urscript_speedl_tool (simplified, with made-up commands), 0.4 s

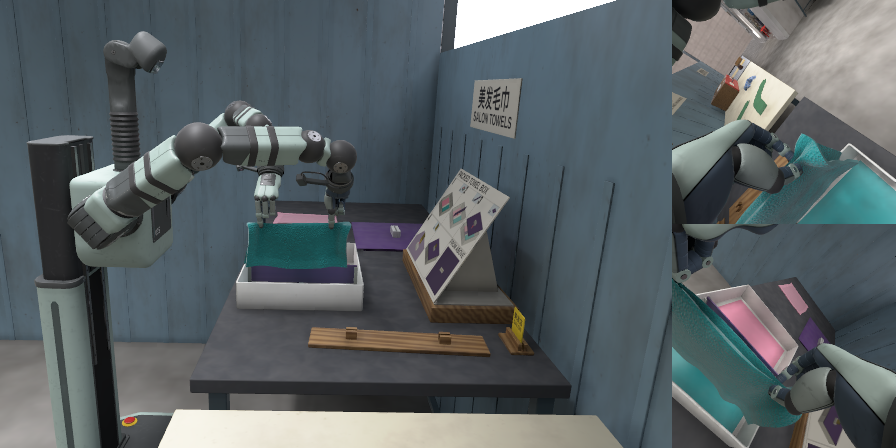R -1 317 1188, -1 100 0, -1 0 100, 0, tips 13 35 102, 13 52 104, 5 38 53, -9 36 47. L -164 316 1181, 0 100 0, -1 0 100, 0, tips 15 -30 104, 16 -46 104, 5 -38 53, -9 -36 47. Base. Camera 1329, 1 26 97, 100 -3 0

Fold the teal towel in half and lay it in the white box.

right: speedl(in_tool([0.000, 0.003, 0.000, 0.00, 0.00, 0.00]), a=5)
right: rq_move(255)
right: set_thumb([0.000, 0.000, 0.000])
right: set_index([0.000, 0.000, 0.000])
right: set_middle([0.000, 0.000, 0.000])
right: set_ring([0.000, 0.000, 0.000])
left: speedl(in_tool([0.000, 0.003, 0.000, 0.00, 0.00, 0.00]), a=5)
left: rq_move(255)
left: set_thumb([0.000, 0.000, 0.000])
left: set_index([0.000, 0.000, 0.000])
left: set_middle([0.000, 0.000, 0.000])
left: set_ring([0.000, 0.000, 0.000])
set_base([0.000, -0.035, 0.001])
